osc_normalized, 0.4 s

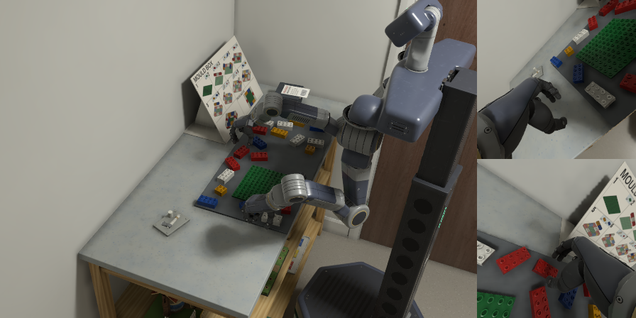R 583 60 65, 0 0 -100, 100 -2 0, 41, tips 15 18 124, 24 74 125, 6 74 125, -10 40 66, -21 39 60. L 293 397 82, 0 0 -100, -100 -1 0, 41, tips 15 -18 124, 24 -74 125, 6 -75 125, -10 -40 66, -22 -39 60. Base. Camera -300 1441 1269, 43 -66 -62, -83 -56 3

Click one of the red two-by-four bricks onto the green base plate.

[-0.002, 0.004, -0.075, 0.000, 0.000, 0.000, 0.19, 0.000, 0.000, 0.000, 0.000, 0.000, 0.000, 0.000, 0.000, 0.000, 0.000, 0.000, -0.006, -0.001, -0.001, -0.006, 0.000, -0.002, -0.008, 0.000, 0.000, 0.000, 0.18, 0.000, 0.000, 0.000, 0.000, 0.000, 0.000, 0.000, 0.000, 0.000, 0.000, 0.000, 0.000, 0.006, 0.004, -0.007, 0.000, 0.000, 0.000]
